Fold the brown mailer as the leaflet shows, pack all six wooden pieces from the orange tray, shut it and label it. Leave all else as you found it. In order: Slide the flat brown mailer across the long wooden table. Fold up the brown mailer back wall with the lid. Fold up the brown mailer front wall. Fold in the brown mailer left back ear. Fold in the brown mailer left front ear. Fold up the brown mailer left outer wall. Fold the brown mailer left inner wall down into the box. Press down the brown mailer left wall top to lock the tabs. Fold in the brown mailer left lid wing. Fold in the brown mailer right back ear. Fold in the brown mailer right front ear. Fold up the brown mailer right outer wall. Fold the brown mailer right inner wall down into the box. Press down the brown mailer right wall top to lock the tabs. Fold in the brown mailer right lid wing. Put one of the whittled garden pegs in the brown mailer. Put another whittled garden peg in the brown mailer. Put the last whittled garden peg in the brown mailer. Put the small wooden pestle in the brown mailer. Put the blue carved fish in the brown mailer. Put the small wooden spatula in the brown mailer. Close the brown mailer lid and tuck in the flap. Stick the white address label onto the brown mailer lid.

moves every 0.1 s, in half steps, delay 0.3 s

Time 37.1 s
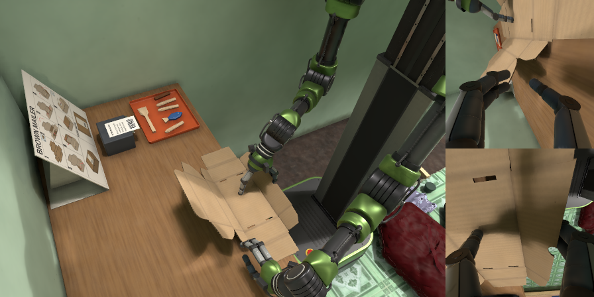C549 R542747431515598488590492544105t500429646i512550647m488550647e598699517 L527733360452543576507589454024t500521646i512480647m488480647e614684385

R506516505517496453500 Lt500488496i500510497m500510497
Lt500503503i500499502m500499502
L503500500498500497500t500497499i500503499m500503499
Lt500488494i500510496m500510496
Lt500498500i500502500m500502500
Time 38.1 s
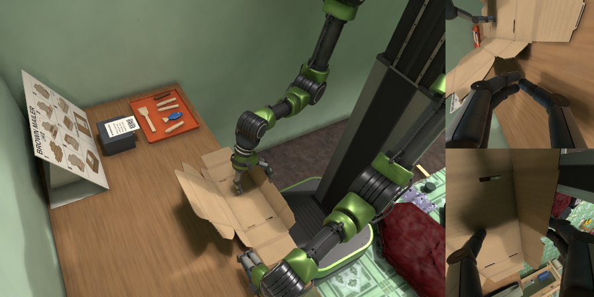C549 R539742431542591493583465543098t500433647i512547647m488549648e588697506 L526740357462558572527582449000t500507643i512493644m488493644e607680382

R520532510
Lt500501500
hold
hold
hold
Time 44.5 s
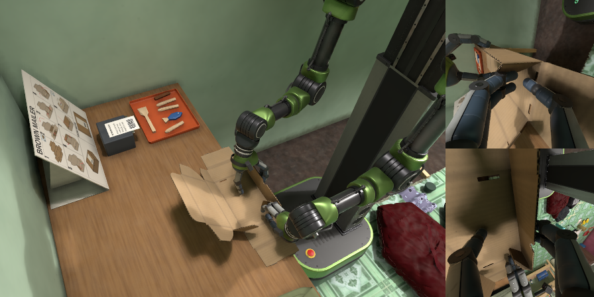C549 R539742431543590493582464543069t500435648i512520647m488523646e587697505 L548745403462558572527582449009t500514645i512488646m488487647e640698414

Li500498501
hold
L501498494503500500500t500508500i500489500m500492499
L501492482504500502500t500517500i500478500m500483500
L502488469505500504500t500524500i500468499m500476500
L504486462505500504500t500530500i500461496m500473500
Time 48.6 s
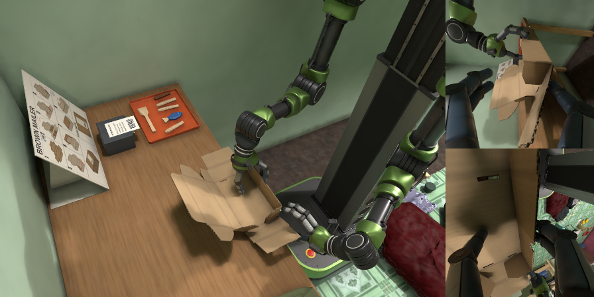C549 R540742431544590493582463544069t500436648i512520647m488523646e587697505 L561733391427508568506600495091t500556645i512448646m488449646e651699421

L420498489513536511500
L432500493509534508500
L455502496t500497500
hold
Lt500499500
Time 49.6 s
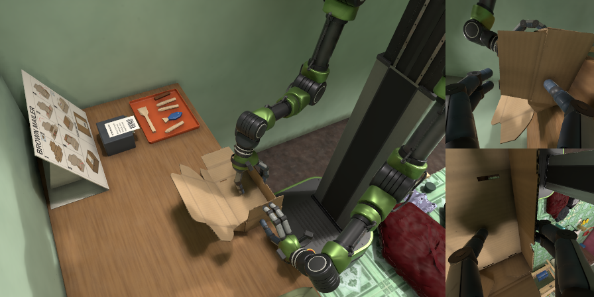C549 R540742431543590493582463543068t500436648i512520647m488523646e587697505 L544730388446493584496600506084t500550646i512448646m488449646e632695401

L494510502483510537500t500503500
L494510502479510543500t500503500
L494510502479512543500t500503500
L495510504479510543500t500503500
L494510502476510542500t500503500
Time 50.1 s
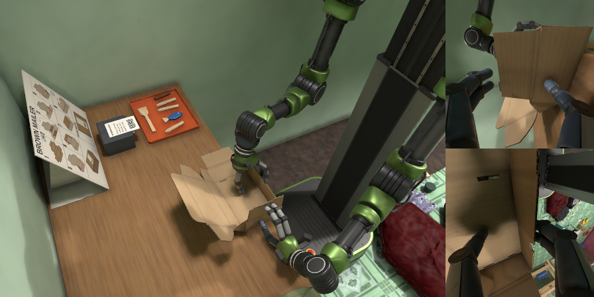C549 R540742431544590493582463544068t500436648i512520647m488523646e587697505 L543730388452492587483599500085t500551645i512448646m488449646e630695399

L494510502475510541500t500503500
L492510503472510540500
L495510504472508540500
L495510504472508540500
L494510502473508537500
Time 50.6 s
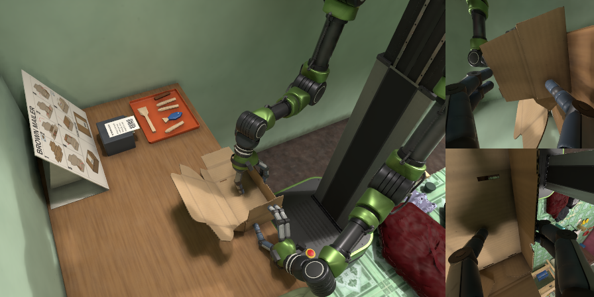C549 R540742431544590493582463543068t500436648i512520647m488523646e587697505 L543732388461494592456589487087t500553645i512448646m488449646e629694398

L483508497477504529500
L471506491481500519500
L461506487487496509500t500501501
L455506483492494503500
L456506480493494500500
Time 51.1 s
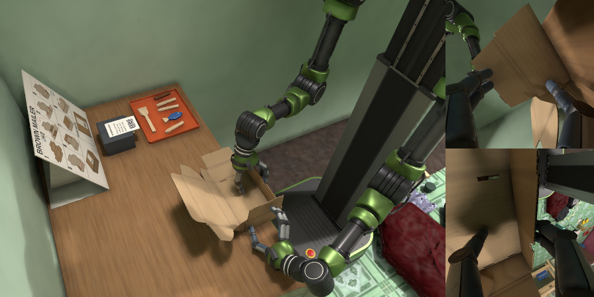C549 R540742431544590493582463544068t500436648i512520647m488523646e587697505 L541734387466502594435572475088t500553645i512448646m488449646e628694398

L455506479494494499500t500499500
L457504482t500498499
L459506488503502500500
L466506501512512503500
L476504511519522506500m500501501
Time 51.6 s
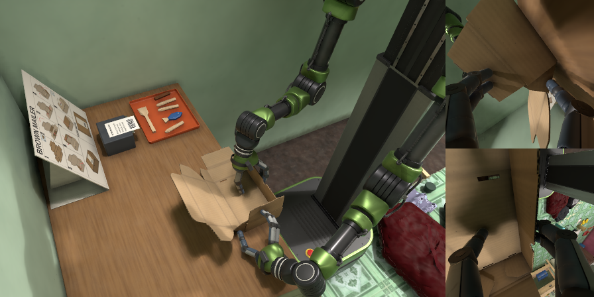C549 R540742431544590493582463544068t500436648i512520647m488523646e587697505 L532736383463506593434569469089t500554646i512448646m488448646e622691393

L491498522516522508500
L507490527508516511500
L523484531497506512500
L534482532490498513500m500501500
L539482533486492508500
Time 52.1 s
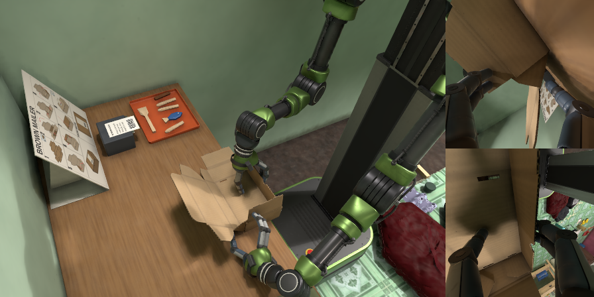C549 R539742431544590493582463544068t500437648i512520647m488523646e587697505 L527736384472497596429569482087t500552645i512448646m488448647e610683384

L541484532488490504500t500499501
L531488525491492502500
hold
Lt500497501
Lt500498501i500501501
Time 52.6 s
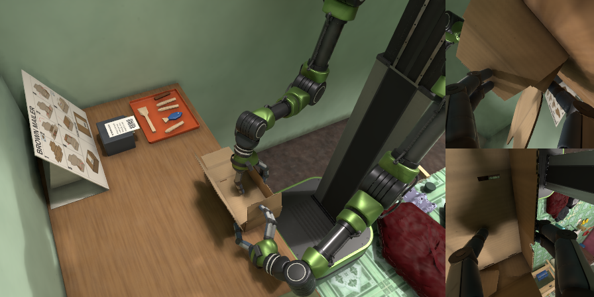C549 R540742431544590493582463544067t500437648i512520647m488523646e587697505 L533733390470502595426562476089t500554645i512448646m488449647e624692396

Lt500494501i500504501m500503500
Lt500491500i500507500m500506500
L502500509493500498500i500506500m500505500
L501498512479504495500t500496500i500502500m500499500
L500498517464506492500t500502500i500497500m500494500
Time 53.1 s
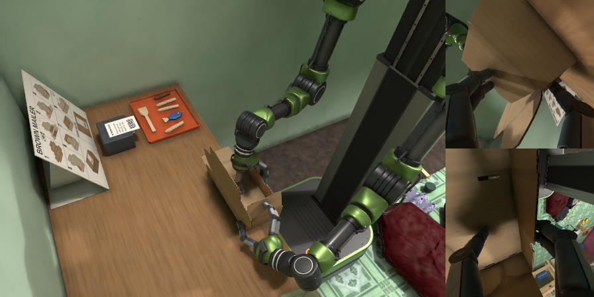C549 R540742431544590493582463544067t500437648i512520647m488523646e587697505 L535732391469503595426562474088t500555646i512449647m488450647e626693397

L501496519456506490500t500503500i500496500m500493500
L499500523455498493500t500503500i500495500
L499504526457486499500
L499512528460476507500
L499518528462472513500
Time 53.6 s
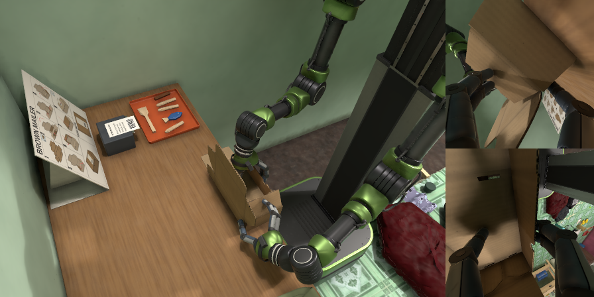C549 R540742431544590493582463544067t500437648i512520647m488523646e587697505 L535732393472521594427559465090t500555646i512447646m488448647e629695402

L497522520467468512500
L490524507470466507500t500499500i500501501
L487522492476462501500t500497500i500504501m500501500
L485514483478460491500t500494500i500507501m500504500
L490508480484458485500t500490501i500511501m500507500
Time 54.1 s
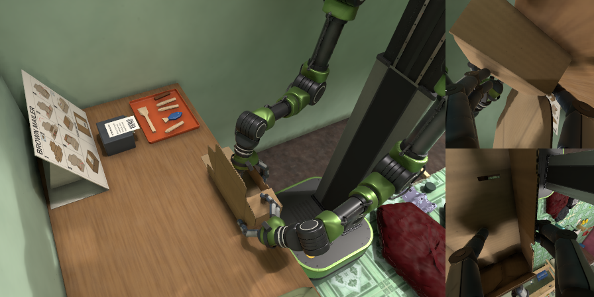C549 R540742431544590493582463544067t500437648i512520647m488523646e587697505 L534735397457542580432543440093t500556646i512444646m488447647e641698414

L495502479485458479500t500501500i500504501m500499500
L501500484487460480500i500503501
L510500490489466481500i500503500
L520500500493478488500
L530502510i500505500
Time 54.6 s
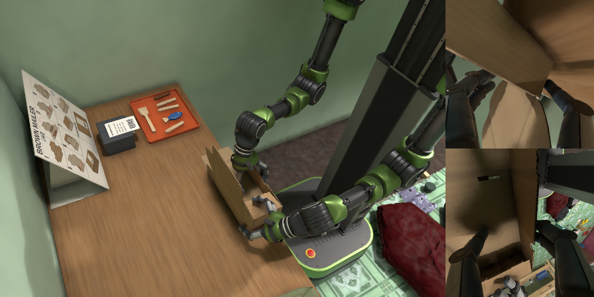C549 R540742431544590493582463544067t500437648i512520647m488523646e587697505 L532738393442556559455539420086t500550646i512444647m488450647e647699418

L538504522501504502500t500501500i500505500
L541504529504516509500
L535504527507520512500
L523502518
hold
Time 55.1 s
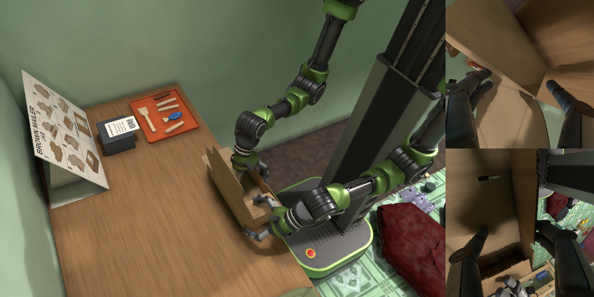C549 R540742431544590493582463544067t500437648i512520647m488523646e587697505 L537738394440561551467539414090t500554646i512447646m488447647e653699421

Li500501501
hold
Lt500498500i500500501
L501502502t500499500i500505500m500503500
L503504500500504503500i500511500m500511500
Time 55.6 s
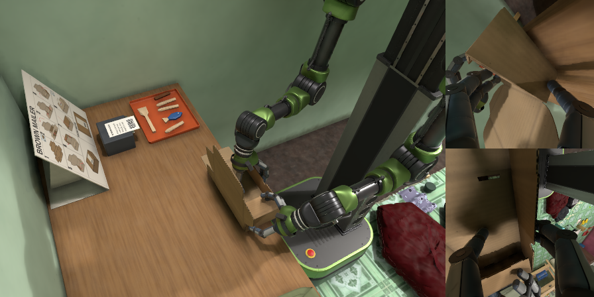C549 R540742431544590493582463544067t500437648i512520647m488523646e587697505 L540738397441557557459539418091t500556645i512448647m488447647e655698423

L506504498501506504500
L506504498500500500500i500511500m500511500
L504502502500492493500i500511500m500512500
L502500506497482482500i500499500m500512500
L500500507497476475500t500486501i500508500m500507499
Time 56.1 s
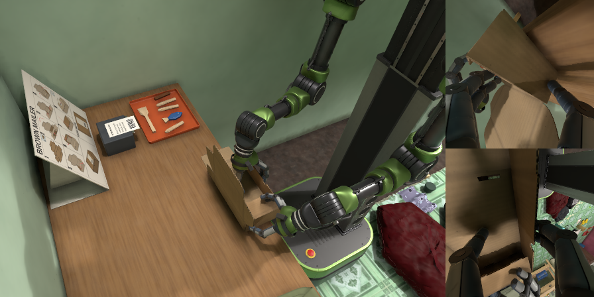C549 R540742431544590493582463544067t500437648i512520647m488523646e587697505 L541738397441556558457539419084t500556645i512453647m488456647e655698423

L499500508494470472500t500472499i500518498m500513497
L496500508493468470500t500462494i500528495m500519494
L497500510492468469500t500474496i500522496m500513497
L497500512492468466500t500473493i500524495m500516496
L495500514493468463500t500479495i500517497m500510499
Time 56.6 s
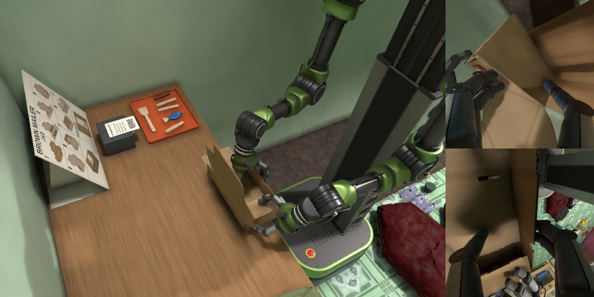C549 R540742431544590493582463544067t500437648i512520647m488523646e587697505 L542739398442565549474542413059t500543646i512462647m488473645e656698422

L495502514494468458500t500485497i500512499m500505501
L495504514494468452500t500491499i500504500m500497502
L494506512495468446500t500497500i500498501m500493503
L496508511496468441500t500501501i500494502m500491503
L494508509499468438500i500495501
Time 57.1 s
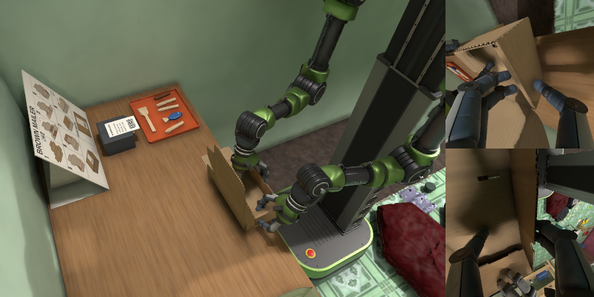C549 R540742431544590493582463544067t500438648i512520647m488523646e587697505 L541739398451581531506539408029t500531644i512479644m488490642e648699419

L493506508496472441500i500499501
L494506505493478450500t500497500i500503500m500502500
L496504505494488465500t500498500m500502500
Lt500499500i500502500
hold
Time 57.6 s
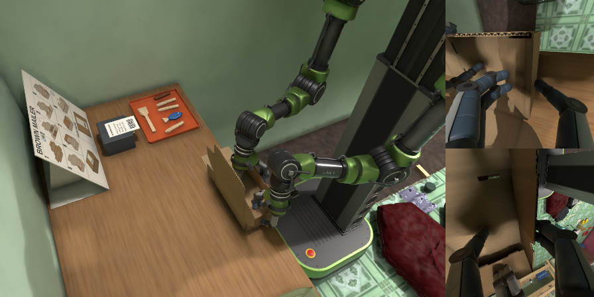C549 R540742431544590493582463544067t500438648i512520647m488523646e587697505 L541741399481596521539527412039t500533645i512475646m488479646e627696416

Li500499500m500501500
Lt500499500
hold
R517528510509498486500 L502510499495500496500t500495499i500503499m500504499
R520530510508498487500 L504528495487500492500
R520530510507498490500 L506536491484500492500
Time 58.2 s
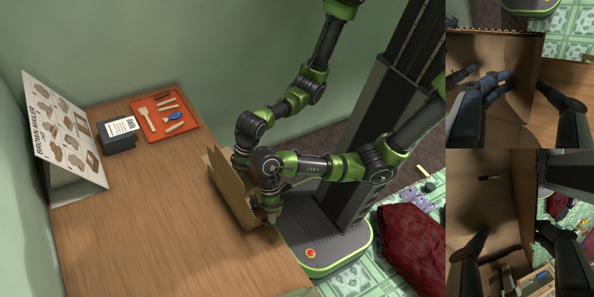C549 R540742431544590493582463544067t500438648i512520647m488523646e587697505 L541741399491598518545520413038t500533645i512476646m488480646e623695416

R520530510506498491500 L504534492486500495500t500497500m500504500
R520530510 L504522492i500501500
L504514495t500497500i500502500
L504508495t500496500i500503500m500503500
R519528509509500486500 Lt500495499i500503500m500504499
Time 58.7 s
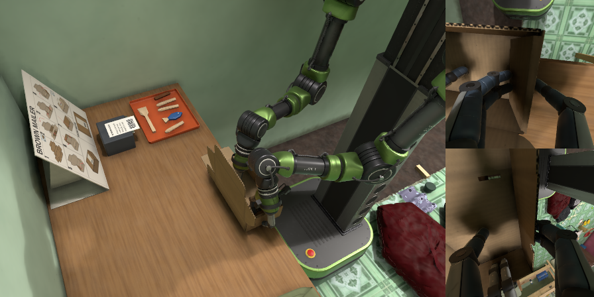C549 R540742431541591492583466545066t500438648i512520647m488523646e589698507 L541746398495599511545512412031t500529644i512479645m488483645e622695417

Lt500495499i500504500m500506499
Lt500495499i500505499m500507499
L502500499t500494499i500505499m500508498
R500500500500500500500 Lt500493499i500505499m500509498
Lt500492498i500506498m500510497
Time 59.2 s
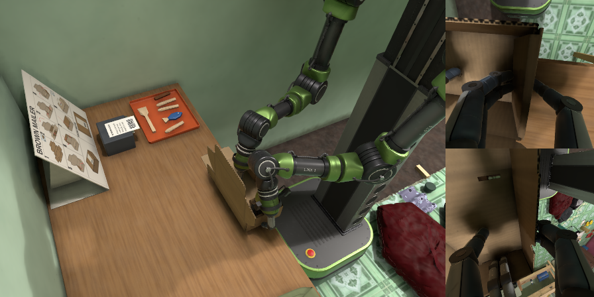C549 R540742431540591491583467544067t500438648i512520647m488523646e589698507 L542747397495599510545511412024t500524644i512483645m488484646e622695417

Lt500491498i500507498m500511497
L501500502t500490497i500508498m500511497
Lt500489497m500511497
Lt500488496i500508497m500511496
R504502499 L503502500t500486496i500509497m500512496
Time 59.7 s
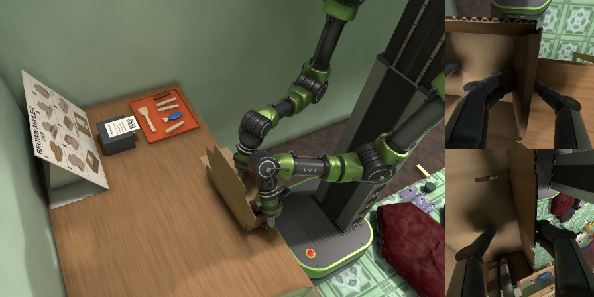C549 R540743431539592491584469545051t500451651i512518646m488521646e590698508 L542747397495599510546511412021t500523644i512485645m488486646e623695417

R506510498 L503502498t500485495m500513496
R506514498 L505502496i500510497
L506500495499500498500t500484495m500514495
R506512501502500499500t500499500 Lt500484494i500511496m500515494
L505498494t500483494i500512495m500516494
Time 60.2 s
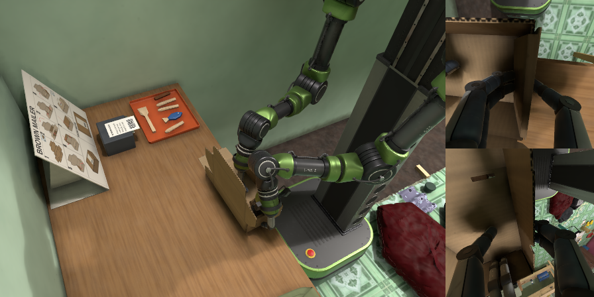C549 R540743431540591491584468544050t500452651i512518646m488520646e590698507 L542747397495599510546511412020t500523644i512485645m488487646e623695416

Rt500498500 L505496494i500513495m500517493
Rt500497500 L505494494t500482493i500514494
L505492494i500515494m500518492
L504490495t500481492i500516494m500519492
hold
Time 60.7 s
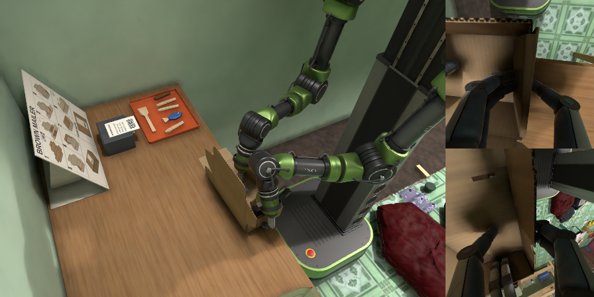C549 R540743430539592490584469544049t500453651i512518646m488521646e590698508 L542747397495599510546511412018t500521644i512485646m488487646e623695416

Lt500482492i500514494m500517493
Lt500482492i500511496m500514494
R505512504 Li500511495m500515493
Lt500481491i500512494m500516492
Lt500479491i500513494m500517492
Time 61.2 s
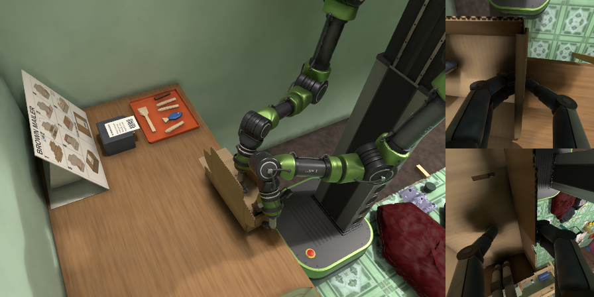C549 R540743430538592490584469544049t500453651i512518646m488521646e590698508 L543746396495599509546510412004t500515642i512493643m488495644e623695416

L500496500t500479490i500514494
L502500496t500478489i500515493m500518491
L505504494t500477488i500516492m500520490
L505506494
L505508494m500520489
L505508496t500476487i500518491m500523488
L505512496t500475487i500519490m500523487
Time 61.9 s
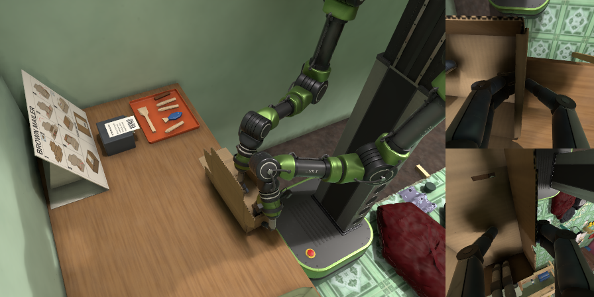C549 R540743430539592490584469545050t500453651i512518646m488521646e590698508 L543747395495599509545511412003t500514643i512493644m488495645e623695416

L505516496
L505518496
hold
hold
Lt500477487m500521488
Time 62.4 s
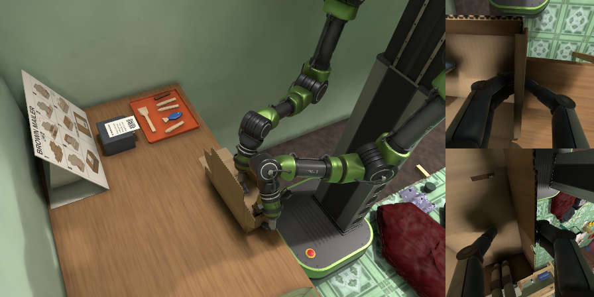C549 R540743430539592490584469545050t500452651i512518646m488521646e590698508 L543747395495599509545511412003t500514643i512493644m488495645e623695416

Rt500499500 L505510496t500488495i500509496m500511495
L505504496t500501500i500501500m500501500
L503498498t500502500i500499500m500499500
L503492500t500503500i500498500m500498500
L501480502t500504500i500497499m500498499
L501472504
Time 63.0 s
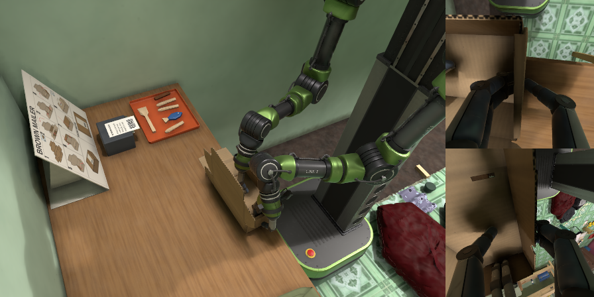C549 R540743430539592490584469545050t500453651i512518646m488521646e590698508 L543747395495599509545511412005t500514642i512491645m488493646e623695416

L501476504t500501500m500499499
Lt500497500m500499500
Lt500499501i500495501m500492501
L500498500t500501502i500494502m500492501
Lt500502502m500493501
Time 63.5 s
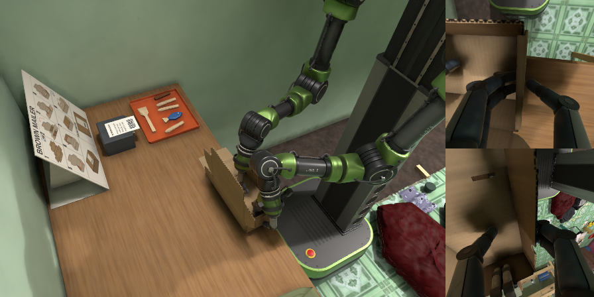C549 R540743430539592490584469545050t500453651i512518646m488521646e590698508 L543743395495599509546510412012t500518643i512488644m488490645e623695416

hold
L500492497508500504500t500505501i500494501m500494501
L498476491521500512500t500505501
L498458487533498518500
L499442486541498522500t500503500i500497500
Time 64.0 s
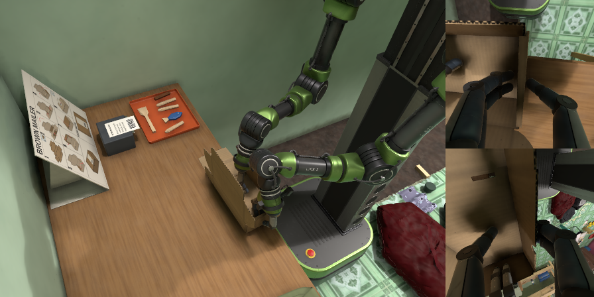C549 R540743430539592490584469545050t500453651i512518646m488521646e590698508 L543743395495599509546510412020t500519645i512482646m488482646e623695416

L500438490542500524500
L500442497543500525500t500501500i500499500m500499500
L498454504542500524500
L497466510544500522500
L496474511544500522500
